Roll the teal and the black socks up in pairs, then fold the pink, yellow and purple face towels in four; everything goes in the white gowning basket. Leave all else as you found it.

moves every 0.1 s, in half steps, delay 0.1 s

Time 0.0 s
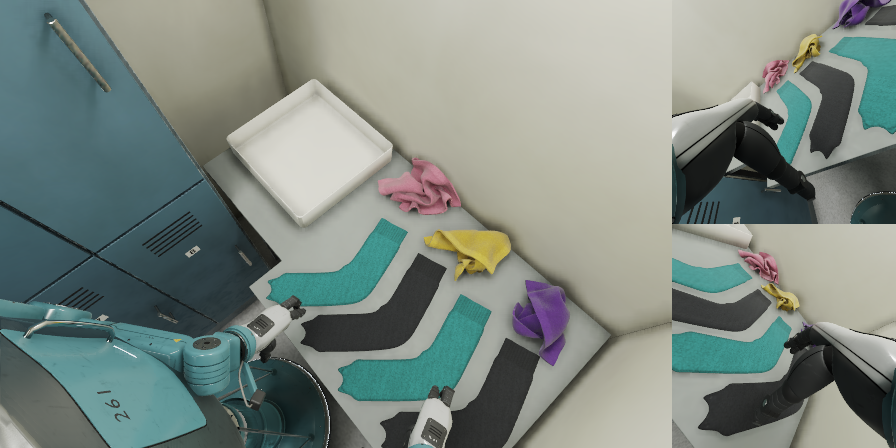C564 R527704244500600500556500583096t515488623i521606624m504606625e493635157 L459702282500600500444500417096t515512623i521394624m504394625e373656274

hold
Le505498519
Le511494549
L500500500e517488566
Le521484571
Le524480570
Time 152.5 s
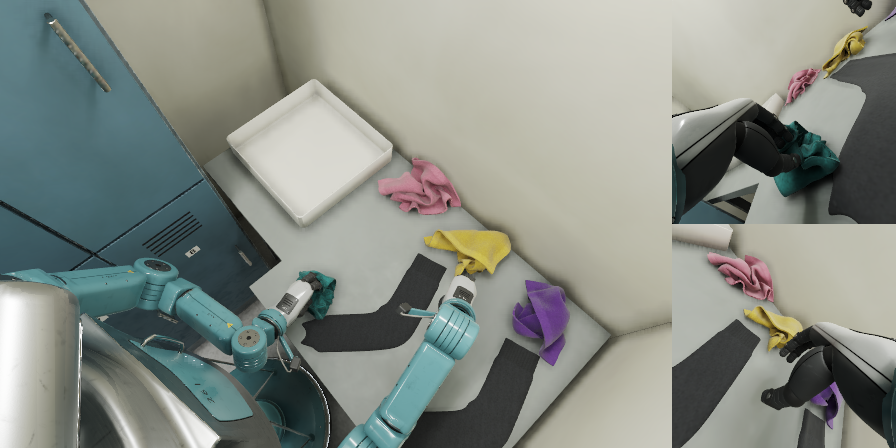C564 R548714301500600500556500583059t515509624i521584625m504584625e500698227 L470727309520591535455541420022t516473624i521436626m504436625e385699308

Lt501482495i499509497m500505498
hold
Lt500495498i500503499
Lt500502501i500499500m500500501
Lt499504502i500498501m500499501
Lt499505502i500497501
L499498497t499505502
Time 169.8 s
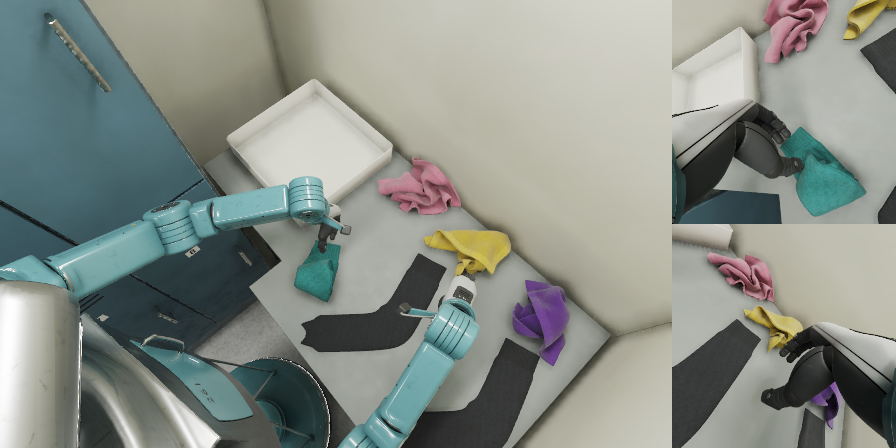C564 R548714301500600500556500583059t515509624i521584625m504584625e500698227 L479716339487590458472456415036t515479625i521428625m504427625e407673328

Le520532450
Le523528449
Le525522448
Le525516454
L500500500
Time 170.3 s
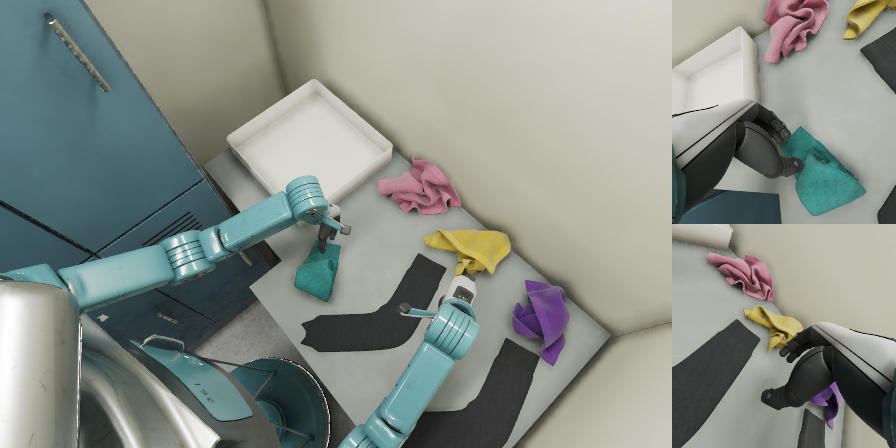C564 R548714301500600500556500583059t515509624i521584625m504584625e500698227 L479716339487590458472456415036t515479625i521428625m504427625e412681314

hold
hold
hold
L500500500
L499500497502500501500m500501500
L498500490505500498500
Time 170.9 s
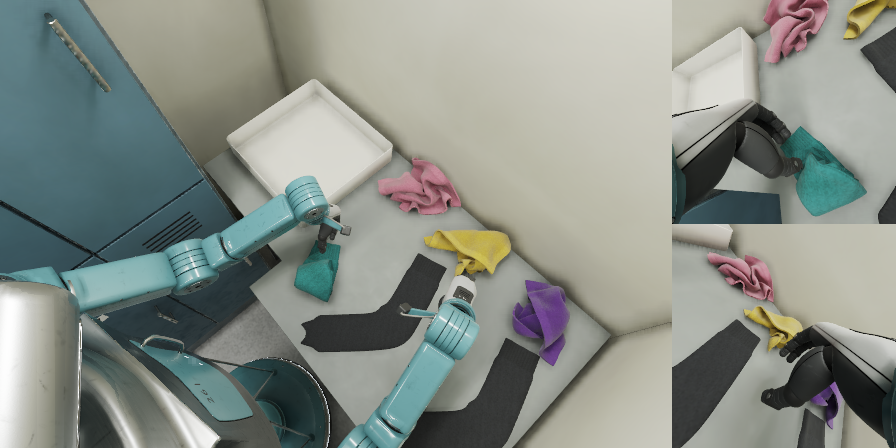C564 R548714301500600500556500583059t515509624i521584625m504584625e500698227 L479716339487590459472457414036t515479625i521428625m504427625e413682311

L494500480511502496500e481520494
L490500469515504496500e468526499
L487500464518504493500e462526501
L487500459521504492500e458528501
L486500457524504491500e459524504
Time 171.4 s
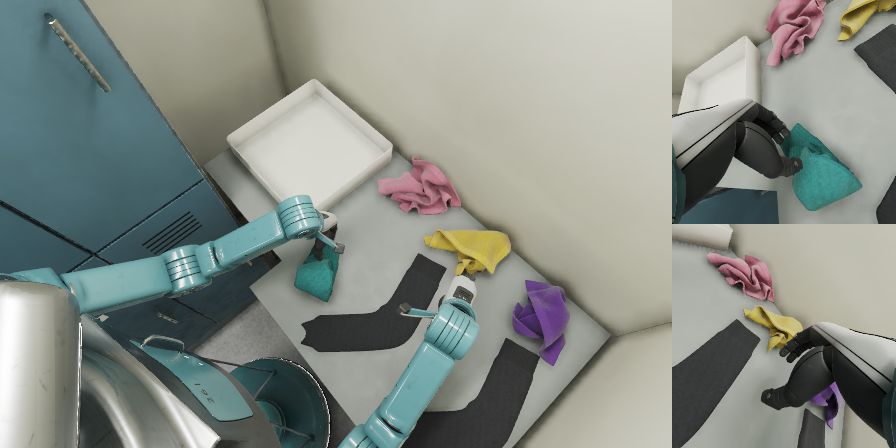C564 R548714301500600500556500583059t515509624i521584625m504584625e500698227 L477716333489595469469467411036t515479625i521428625m504428625e407687311

L486502457524506491500e462522501
L487504459524506491500e468520493
L488504462524504491500
L488504467523504493500
L488506468523506493500
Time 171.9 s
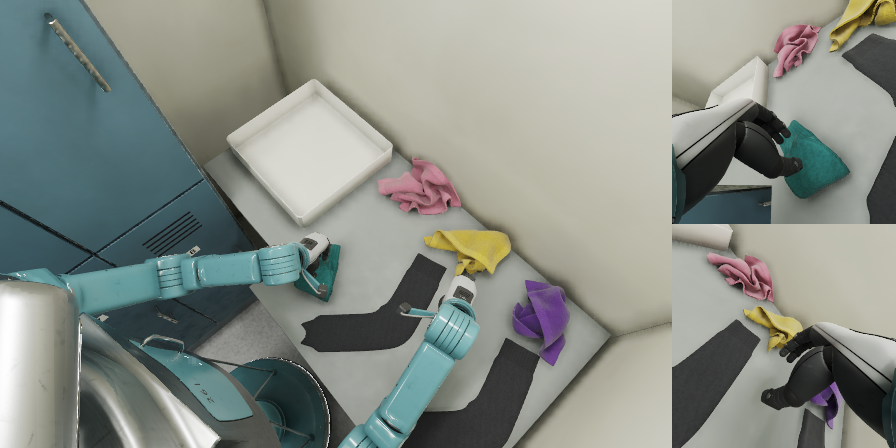C564 R548714301500600500556500583059t515509624i521584625m504584625e500698227 L474717323498600492463491408036t515479625i521428625m504428625e398693310

L489508471524504491500
L488510473524504491500
L490520474524502491500
L489534475525500489500
L491544481522500490500
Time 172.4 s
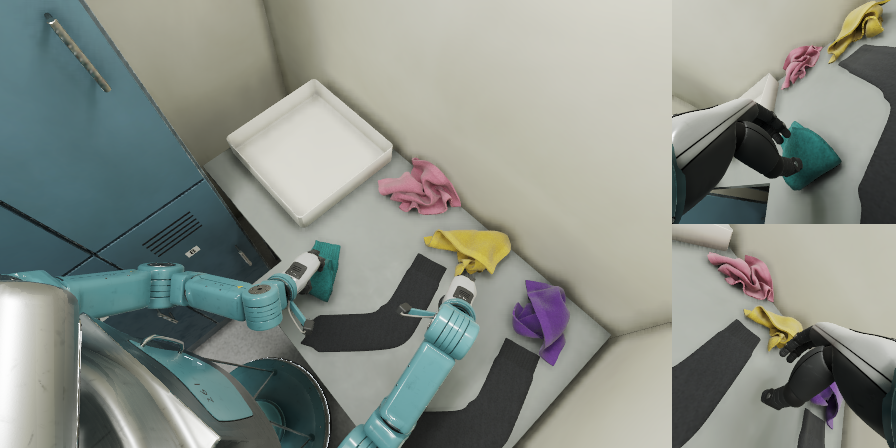C564 R548714301500600500556500583059t515509624i521584625m504584625e500698227 L471720317506599514460515410036t515479625i521428625m504428625e391698306

L494548489518500493500
L498546495511500496500e486506496
L499540497
L500530500
L500522500
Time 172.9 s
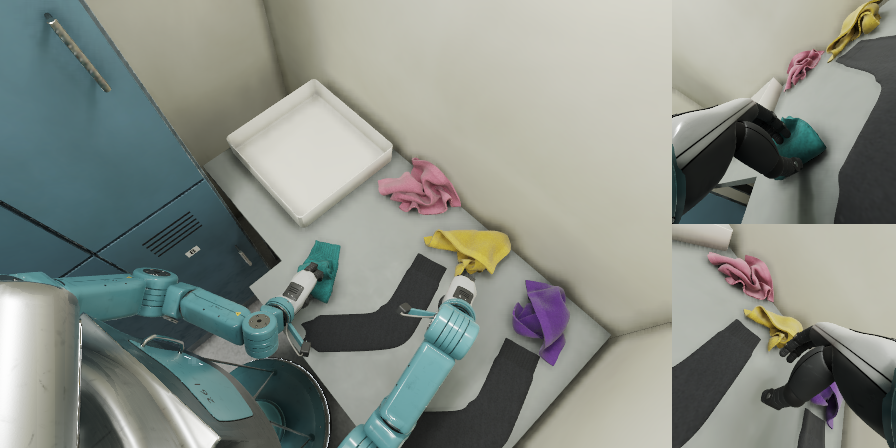C564 R548714301500600500556500583059t515509624i521584625m504584625e500698227 L470731314512596527461529413036t515479625i521428625m504428625e385701304

L500514500i500501500
L500508500m500500501
hold
hold
Lm501500500
Li501501500
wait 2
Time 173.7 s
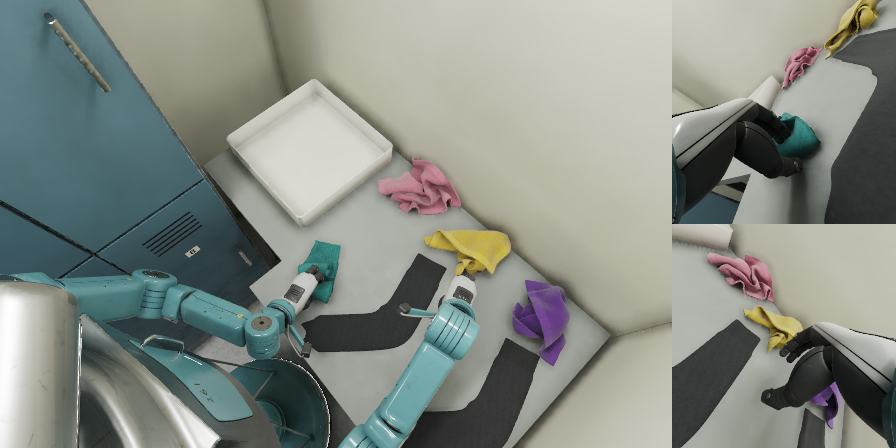C564 R548714301500600500556500583059t515509624i521584625m504584625e500698227 L470734314512596527461530413036t515479625i522428625m505428625e385701303

Li500501500
Lt500499500
Lt500495500i500505500m499505500
L501504503
Lt500495500i500505500m500505500
L499506502t500495500i500506500m500505500
L499508502t500495500i500506500m500506500
Lt500495500i500507500m500506500
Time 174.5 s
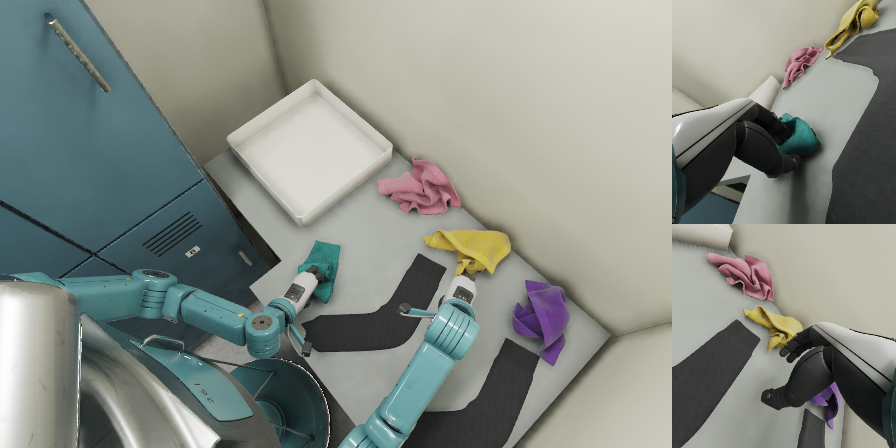C564 R548714301500600500556500583059t515509624i521584625m504584625e500698227 L470734314512595527461530413026t515473625i521432626m504432626e385701303

L500508500t500495499m500507499
L500508500t499495500i500502499m500501499
Lt499495500
Lt500495500
Lt500494500
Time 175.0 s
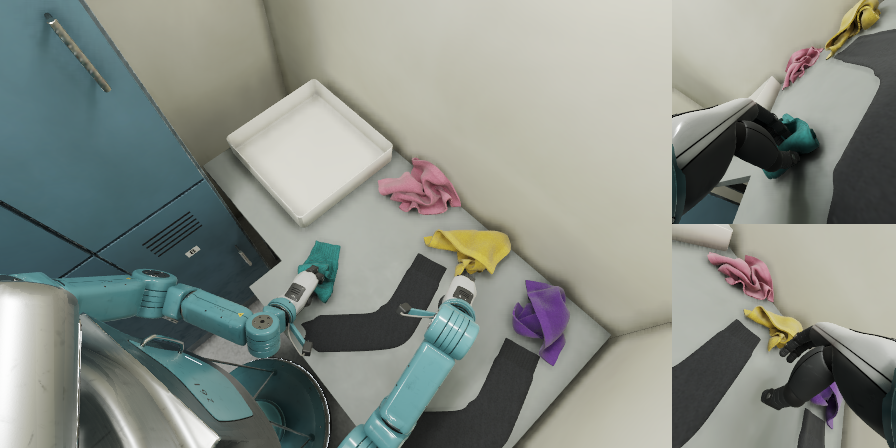C564 R548714301500600500556500583059t515509624i521584625m504584625e500698227 L471734315513595527461530413019t515468625i521434626m504434626e385701303

L499506502t500494500
Lt500493500m500501500
Lt500492499
Lt500490499
Lt501490497i500506499m500503499
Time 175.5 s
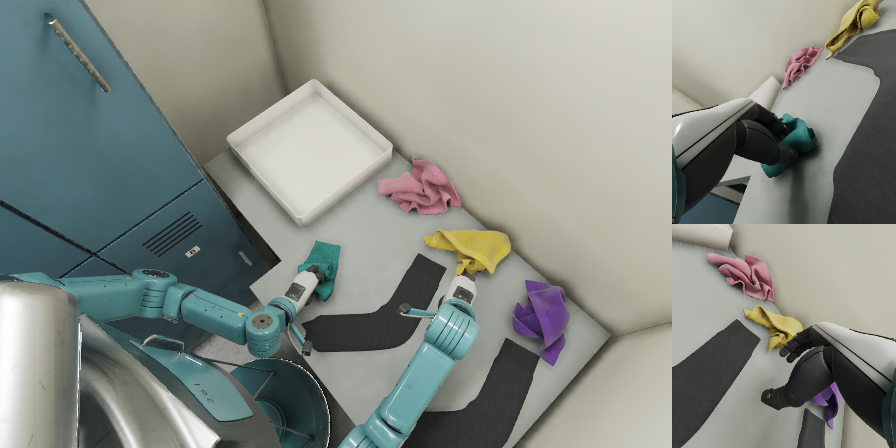C564 R548714301500600500556500583059t515509624i521584625m504584625e500698227 L471734315512595527461530413014t515463626i521433626m504433626e385701303

Lt502480492i499513496m500507497
Lt503471486i499520493m501511496
Lt503471485i499521492m501511496
Li499521493
hold
Lt503473487
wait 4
L498508495
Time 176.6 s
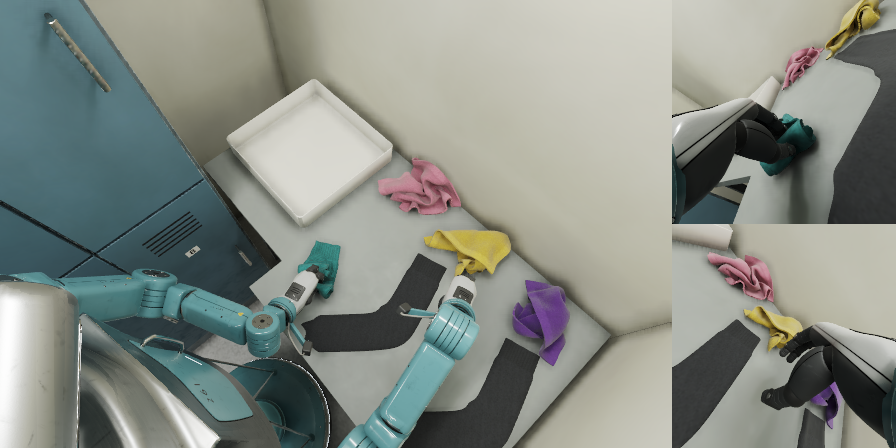C564 R548714301500600500556500583059t515509624i521584625m504584625e500698227 L471734315513595527461530413008t515457624i521434626m504434625e385701303

L495506487497500503500
L493506477494502504500
L491504472494502504500
L490500469493500506500
L491498472490500507500
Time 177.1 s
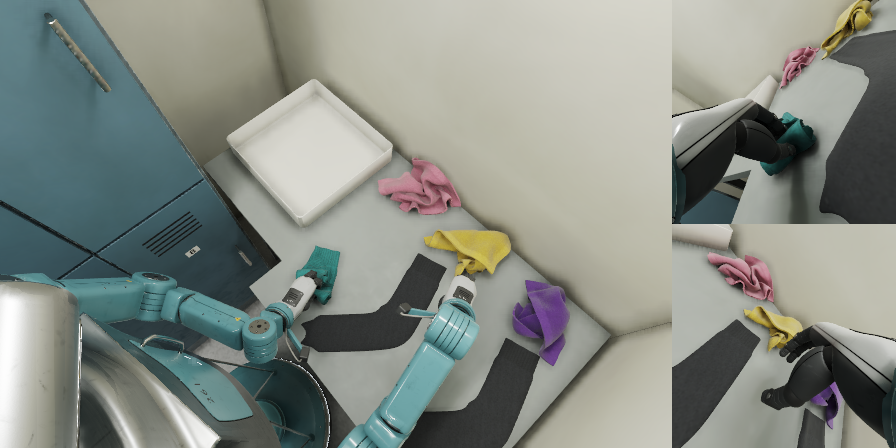C564 R548714301500600500556500583059t515509624i521584625m504584625e500698227 L469734310511596525461527412008t515457624i521434626m504434625e385702302

L493496477490500507500
L496492485489500504500
L499486497486500507500
L502482505481500509500e515492511
L504476511478498510500
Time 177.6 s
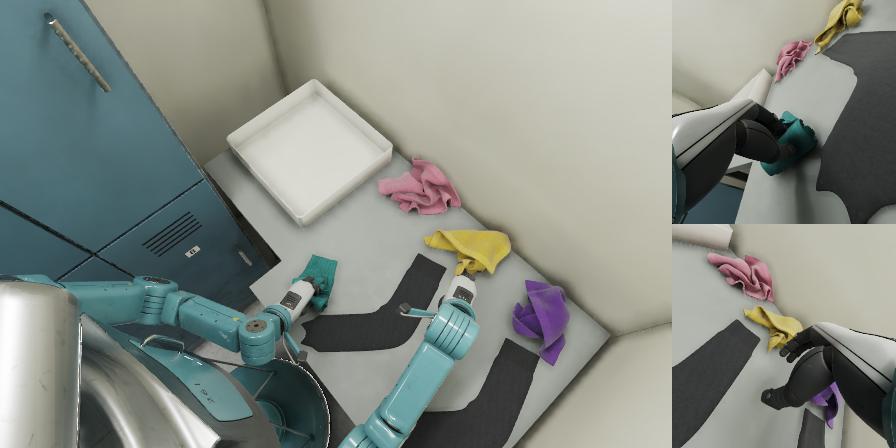C564 R548714301500600500556500583059t515509624i521584625m504584625e500698227 L468731306506599515459516410007t515457624i521434626m504434625e386702300

L505474513478498510500
L506476516479498508500
L505482518479498508500
L505486518479498508500
L507488518478498510500
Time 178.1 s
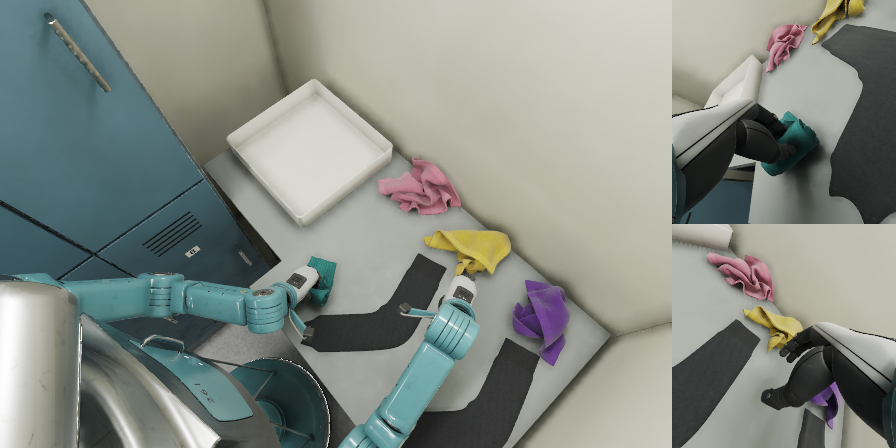C564 R548714301500600500556500583059t515509624i521584625m504584625e500698227 L469726309497600495460494408007t515457624i521435626m504435625e391700302

L508488521478496510500
L506490522479496508500
L506494522482498507500e517484521
L506498520484498506500e515482526
L505498518487498505500e512484523
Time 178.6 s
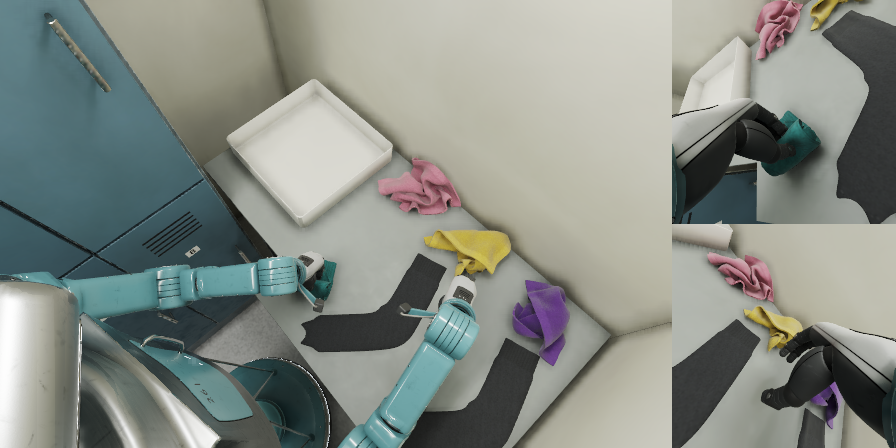C564 R548714301500600500556500583059t515509624i521584625m504584625e500698227 L470723314490597476464474410007t515457624i521435625m504435625e397696305

L501498512490498502500e505488518
L500500504
hold
hold
L500500500499500502500
hold
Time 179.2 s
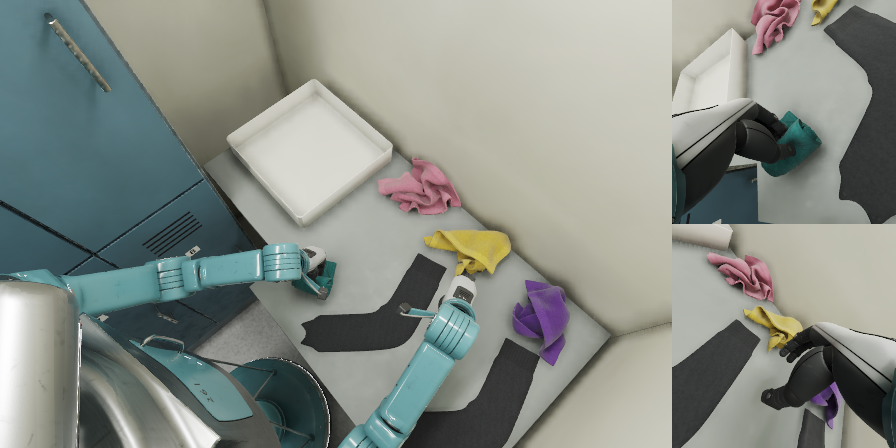C564 R548714301500600500556500583059t515509624i521584625m504584625e500698227 L471723316489595471465469412007t515457624i521435625m504435625e398694309

hold
hold
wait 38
L500500500497500501500
L501500503495500502500e501492512
L501500503489500504500e505488519
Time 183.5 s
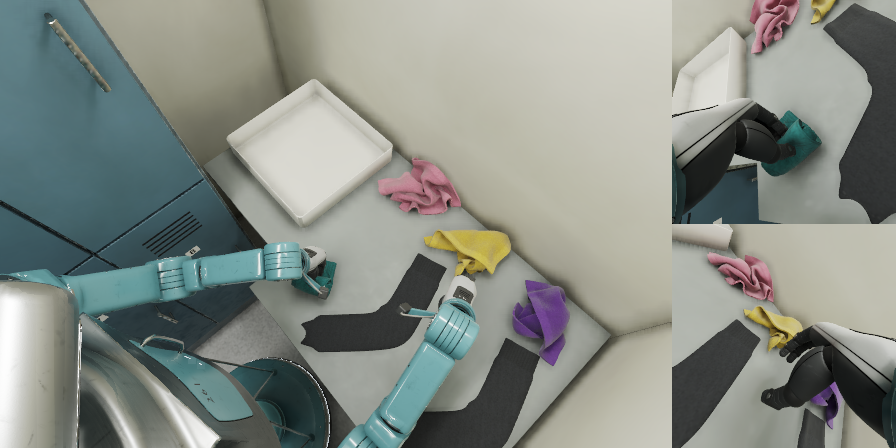C564 R548714301500600500556500583059t515509624i521584625m504584625e500698227 L471723316488594469466467412007t515457624i521435625m504435625e399693309

L501502503484500506500
L502502505480498506500e509484519
L502502505477498507500e508478527
L501502507477498507500e509476530
L504502506477500507500e510476526
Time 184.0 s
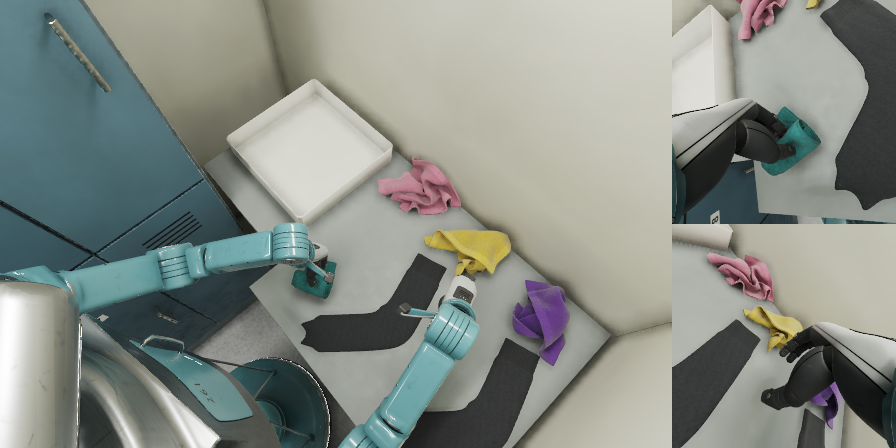C564 R548714301500600500556500583059t515509624i521584625m504584625e500698227 L471723316482587454469451418007t515457624i521436625m504435625e401689314

L504502506479500508500e511474525
L501504507479498508500e509474524
L501504507477498507500e509474524
L502506510477498507500e513474521
L503508512479498508500e513472519
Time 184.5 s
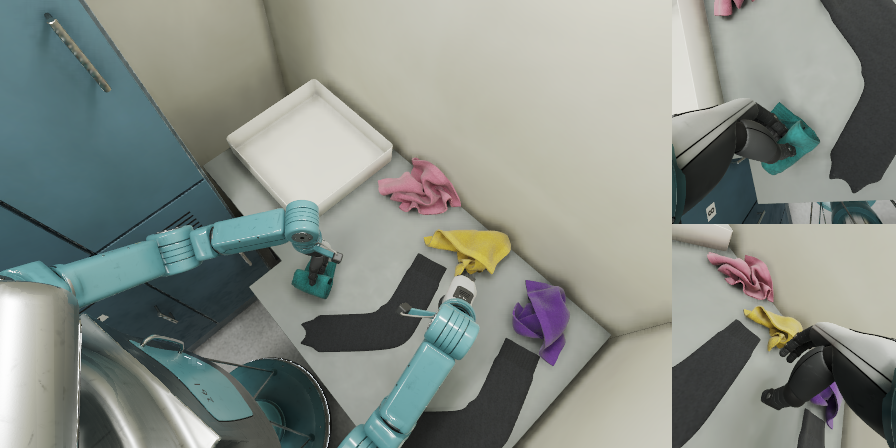C564 R548714301500600500556500583059t515509624i521584625m504584625e500698227 L471724317477575438474434430007t515458624i521436625m504435625e404683321

L505510513479498508500e517470516
L504512515477498507500e520468513
L506512516480498506500e524468510
L505512518485498504500
L504510517492498503500
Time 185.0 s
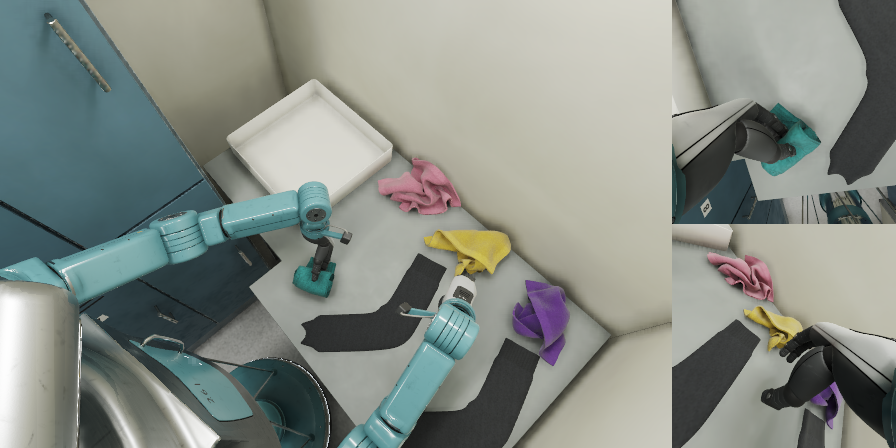C564 R548714301500600500556500583059t515509624i521584625m504584625e500698227 L473726321473560424480420444007t515458624i521436625m504436625e409674325

L504508517
L505508518501498498500
L506508520503496499500e508482506
L506508522e513478506
L506508522e514478502
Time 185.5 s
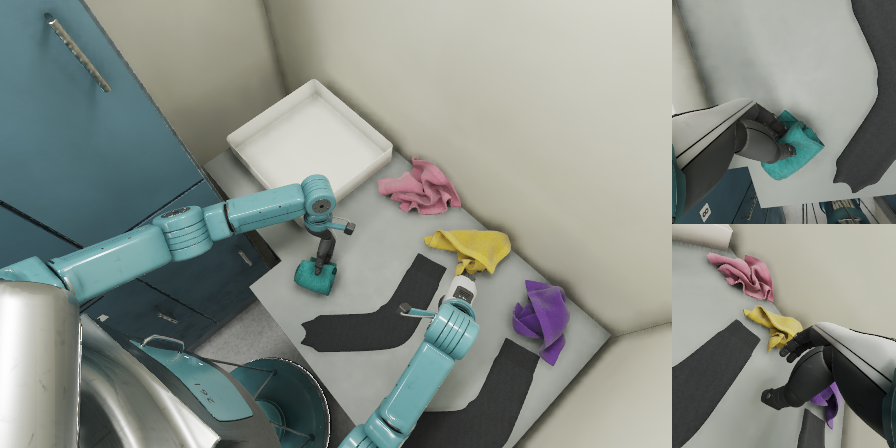C564 R548714301500600500556500583059t515509624i521584625m504584625e500698227 L474728326475558423482419445007t515458624i521436625m504436625e413670325

L505508518500498500500e515482500
L504504515e512484499
L502502510t504472486e507488499
L502502505503498499500e502496501
L501502503
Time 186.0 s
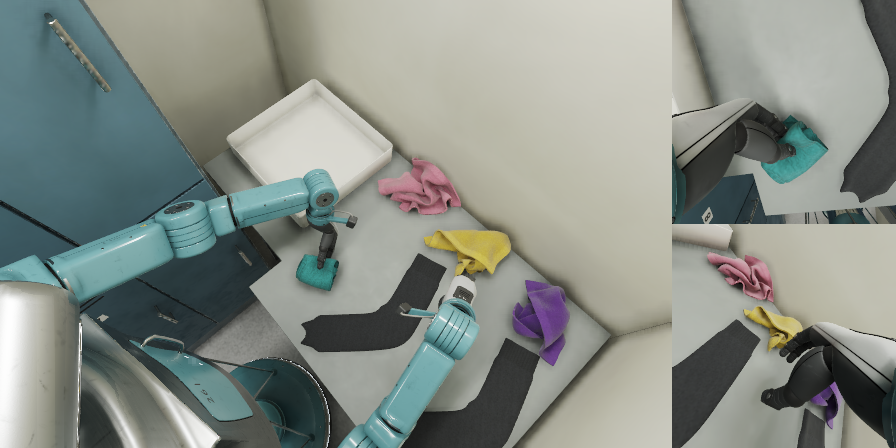C564 R548714301500600500556500583059t515509624i521584625m504584625e500698227 L475729329476559423482419444007t515458624i521436625m504435625e416665325

L499500502500500500500
L500500500
hold
hold
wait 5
L502502505508500497500t503477489i499515494m500507497
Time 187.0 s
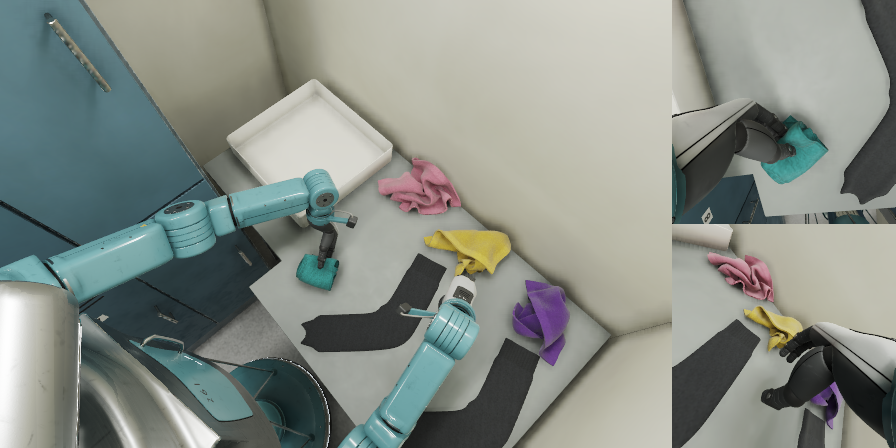C564 R548714301500600500556500583059t515509624i521584625m504584625e500698227 L475729330476559423482419444007t515458624i521436625m504435625e416665325

L504504511517500496500t501497496i500504498m500500499e478504516
L503504512522500494500t500517500i500493500m500492500e473504521
L503504512520500494500t500522500i500490500m500491500
L503504512520498494500t501522501i500489501m500491501
L503502512520498494500t500514500i500494501m500496501
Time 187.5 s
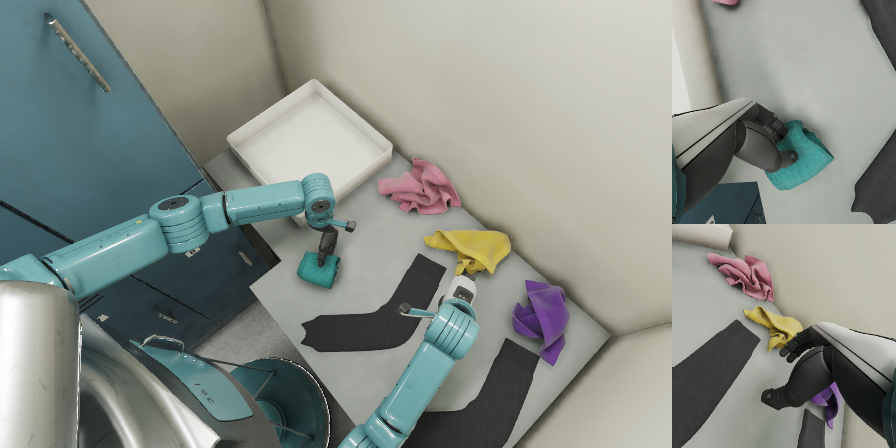C564 R548714301500600500556500583059t515509624i521584625m504584625e500698227 L476730332479570432479429433026t515471624i521431625m504429625e412666328

L505502513520500494500t500504500
L505502513520502494500t500499500i500499500
L505502513520500494500t500497500
L502500514520500494500i500501500
L502500514522500494500
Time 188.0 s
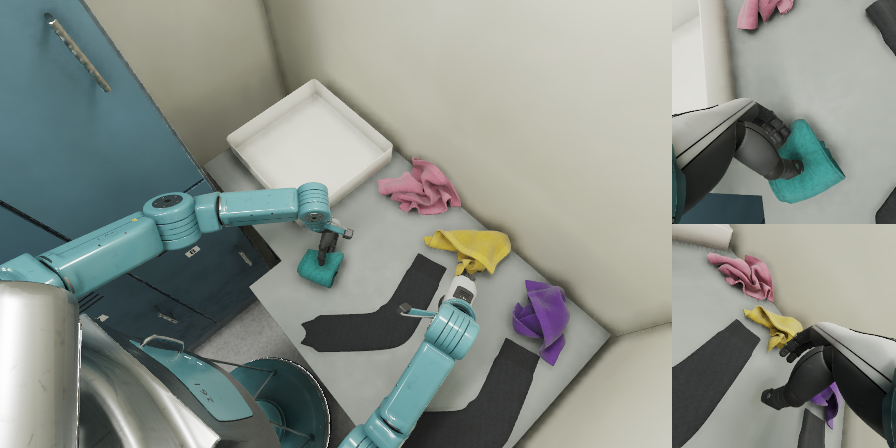C564 R548714301500600500556500583059t515509624i521584625m504584625e500698227 L478731336484583446476444421042t515482624i521425626m504425626e407668331

L503500512520500494500
L504500506512500497500
L501500503
hold
Lt500498500
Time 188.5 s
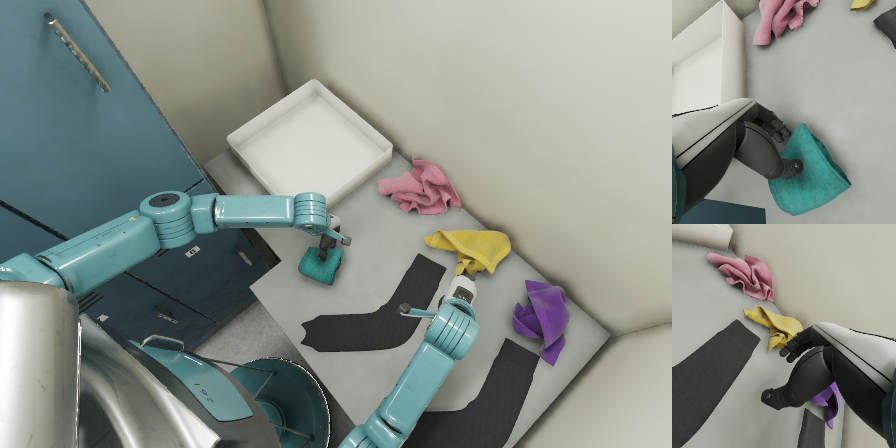C564 R548714301500600500556500583059t515509624i521584625m504584625e500698227 L478732339487590458474456414041t515481624i521426626m504425626e405669332

hold
Lt500501500i500497500m500498500
L500496500t500508500i500492500m500492500
L500490500501500498500t500512500i500490500m500491500
L500482500t500512500
L500476500503500499500t500505500
L500470500t501500500
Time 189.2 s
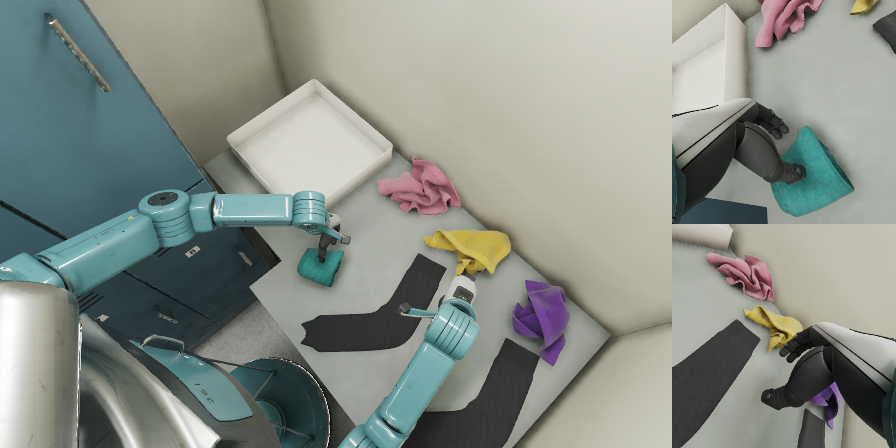C564 R548714301500600500556500583059t515509624i521584625m504584625e500698227 L478729339487590458473457414059t515491625i521417626m504417626e404668333

L500466500503500499500t500498500
L500468500
L500472500503500499500t500499500
L500478500
L500486500
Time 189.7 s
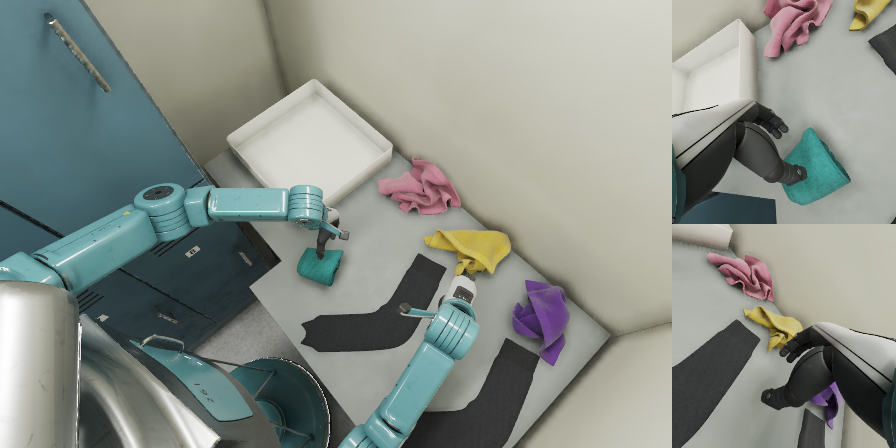C564 R548714301500600500556500583059t515509624i521584625m504584625e500698227 L478722339488591461473459413060t515491625i521416626m504416626e403666335

hold
L500498500
hold
hold
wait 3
Le503526484
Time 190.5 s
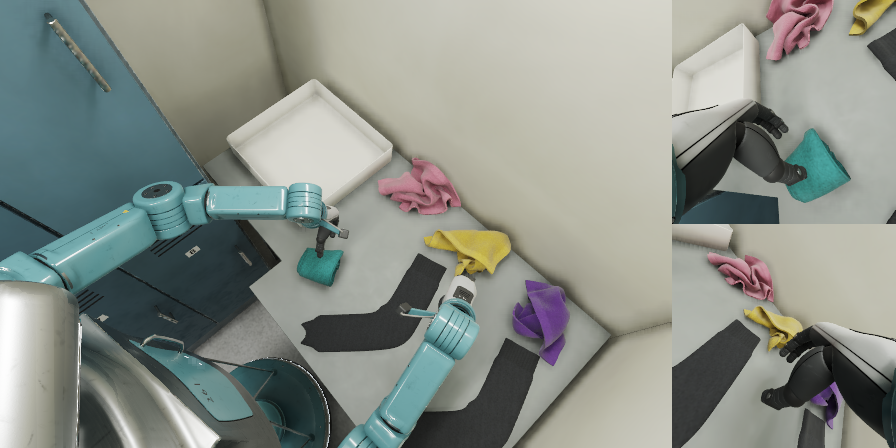C564 R548714301500600500556500583059t515509624i521584625m504584625e500698227 L478720340488591461473459413060t515491625i521416626m504416626e403665335

L501500498e506548467
Le510554458
Le511546455
L500500500e514542454
Le517538451
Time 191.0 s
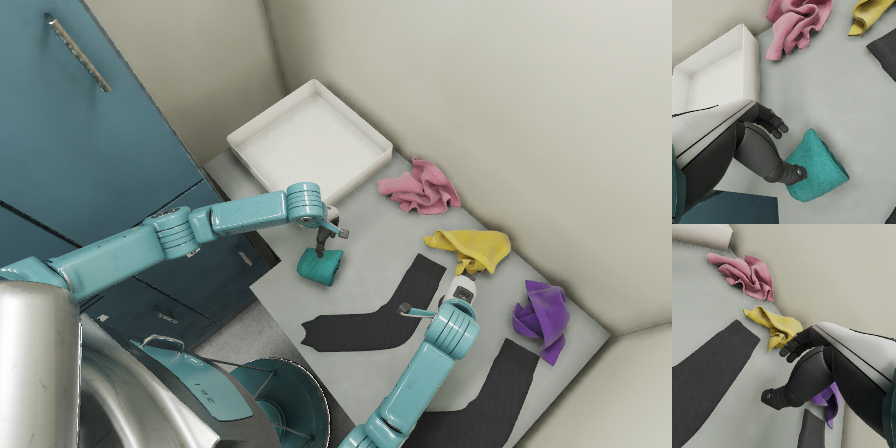C564 R548714301500600500556500583059t515509624i521584625m504584625e500698227 L478719339489591461473459413060t515491625i521416626m504416626e405675327

Le520534450
Le523528447
Le524522445
Le526518446
hold
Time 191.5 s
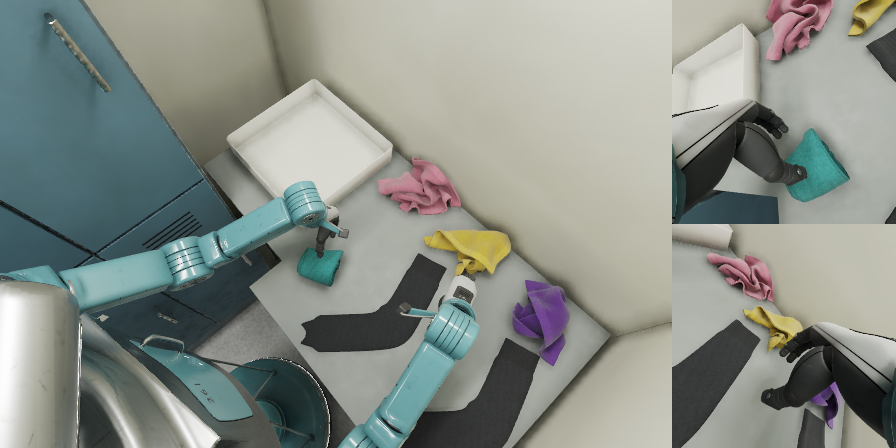C564 R548714301500600500556500583059t515509624i521584625m504584625e500698227 L478719339489591460473459413060t515491625i521416626m504416626e410683314

Le509504484
L499500502
hold
hold
L499500497503500499500t500504500i500496500m500496500
L498500495505500498500t500509500i500491500m500490500e488506503
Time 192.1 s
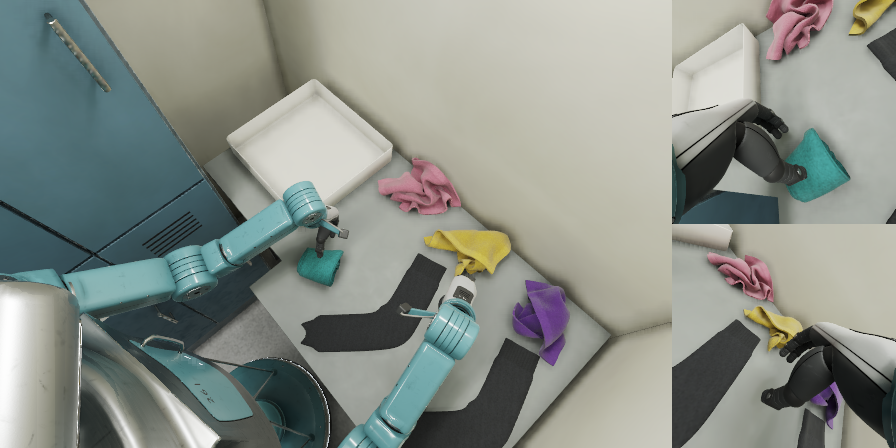C564 R548714301500600500556500583059t515509624i521584625m504584625e500698227 L478720339488591461473459413060t515491625i521416626m504416626e412685309

L495500491510498498500t500514500i500486500m500485500e481512503
L492500488512498497500t500515499i500485499m500483500e478516501
L492500483515500496500t500513498i500489498m500487499e473520501
L493500482518500495500i500494498e471516507
L493504482518498495500e469514510
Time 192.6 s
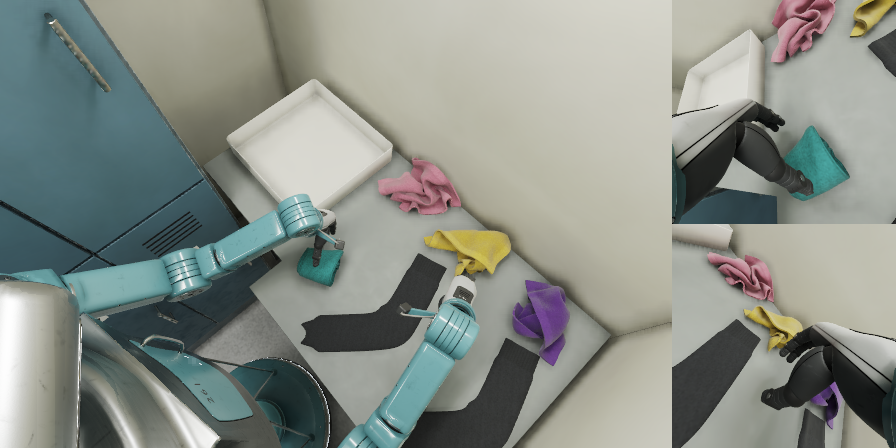C564 R548714301500600500556500583059t515509624i521584625m504584625e500698227 L477720337491595470472468409096t515509624i521396625m504396626e407688309

L492506483517498496500e471510511
L494506484517500496500e475508513
L494506484518500495500e475506513
L493510486518500495500e479508504
L495514487517500496500e483510495
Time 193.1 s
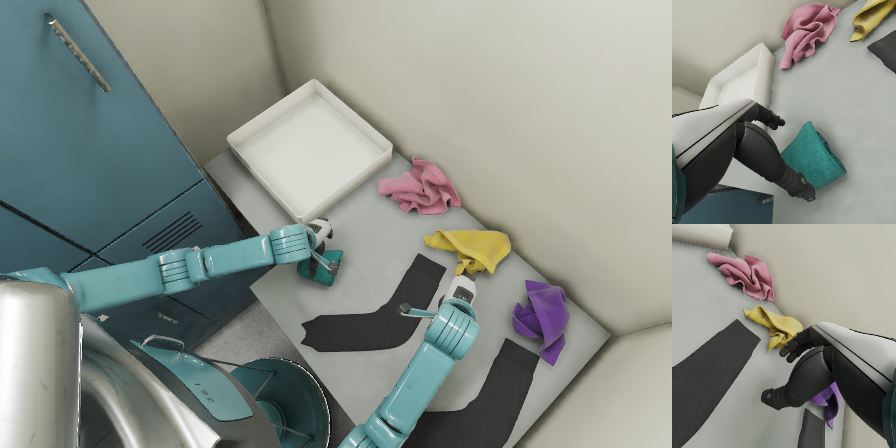C564 R548714301500600500556500583059t515509624i521584625m504584625e500698227 L475721333496599486472485405096t515512623i521398625m504393625e400691312

L498520486515500496500
L497528488512500497500
L499530493510500498500
L499532497505500498500
L500530500
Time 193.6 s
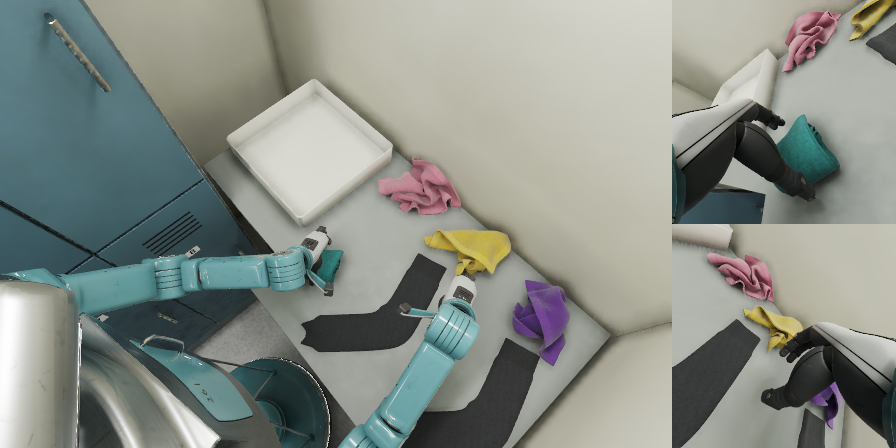C564 R548714301500600500556500583059t515509624i521584625m504584625e500698227 L474727331499600499472499404096t515512623i521398625m504393625e396694310

L498530499
L500526500
L500524500
L500516500
L500512500
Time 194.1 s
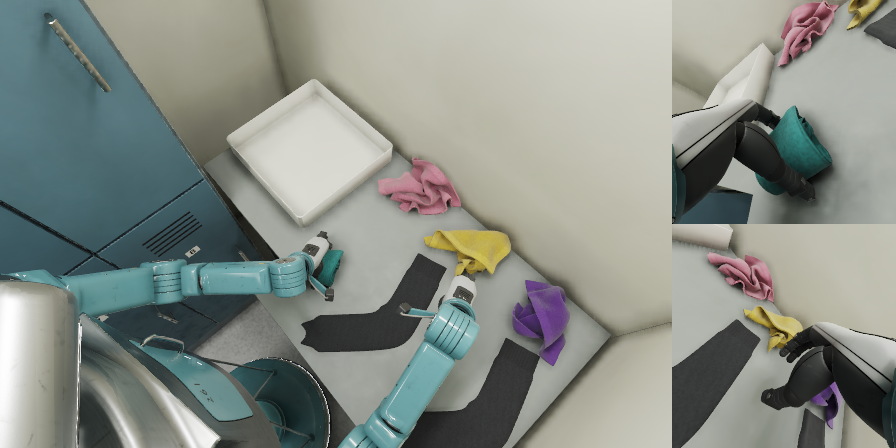C564 R548714301500600500556500583059t515509624i521584625m504584625e500698227 L474734331500600500472500404096t515512623i521398625m504393625e394696308

hold
hold
hold
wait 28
Lt500493502i500499500m500503501
Lt500488502i500505500m500508501
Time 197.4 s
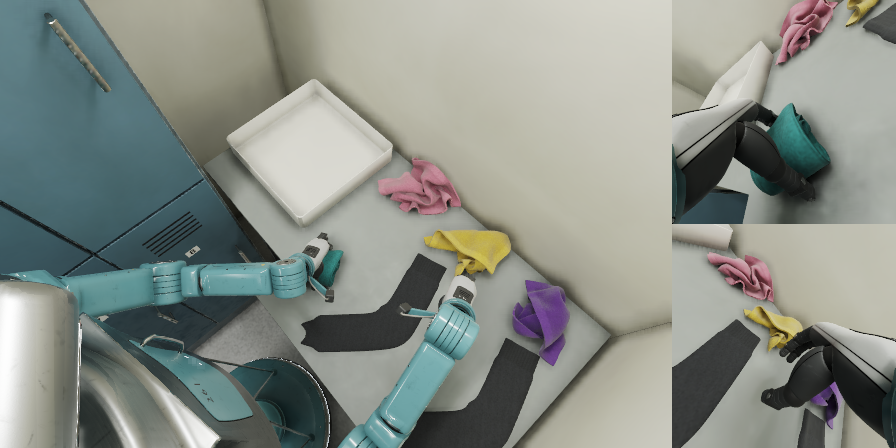C564 R548714301500600500556500583059t515509624i521584625m504584625e500698227 L474736331500600500472500404096t515512623i521398625m504393625e394696308

Lt500484501i500510500m500513500
Lt500488500i500511500m500511500
Lt500490500i500510500m500511500
Lt500489500i500511500m500512500
Lt500487500i500510500m500512500
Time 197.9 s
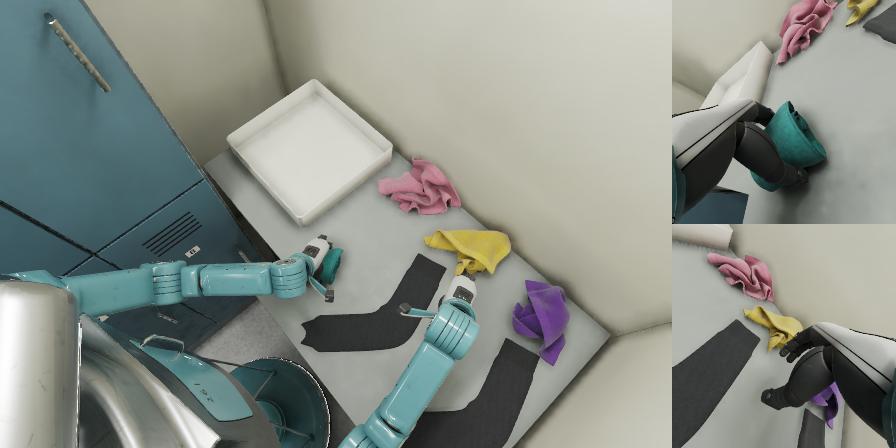C564 R548714301500600500556500583059t515509624i521584625m504584625e500698227 L474736331500600500472500404067t515493625i521412626m504410626e394696308

Lt500489500i500510500m500512500
Lt500490500i500511500m500512500
Lt501494499i500505499m500503499
Lt501482496i500513497m500506498
Lt502472492i500519495m500510497
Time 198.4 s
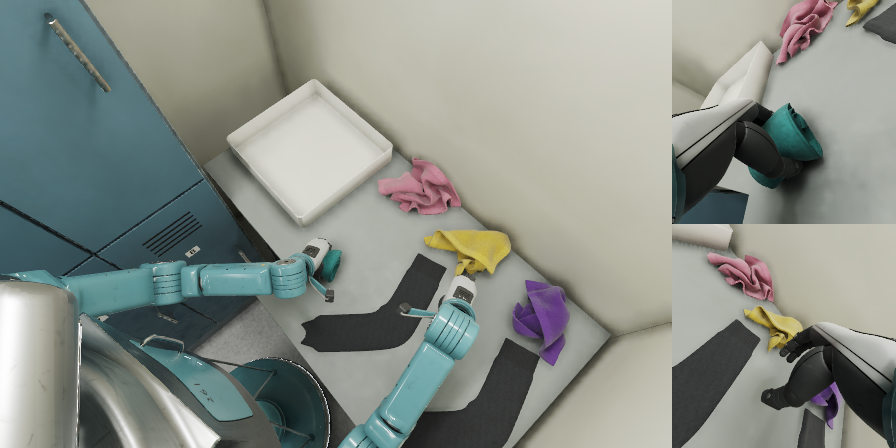C564 R548714301500600500556500583059t515509624i521584625m504584625e500698227 L474736331500600500472500404038t515479624i521426625m504425625e394696308

Lt502475492
Lt501485496m500508499
Lt500496500i499506500
Lt500501501i500503500m500501501
Lt500502501i500502500m500501501
Lt500503501i500502500
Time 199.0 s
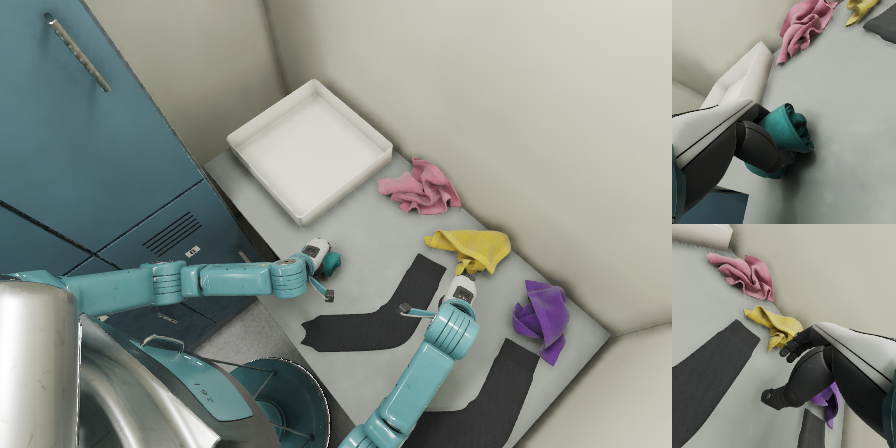C564 R548714301500600500556500583059t515509624i521584625m504584625e500698227 L474736331500600500472500404013t516464622i521437624m504435624e394696308

Lt500503502i500500501m500500501
Lt500503501
hold
Lm500501500
hold
Lt500500501
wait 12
L499494502
L499486502502502501500
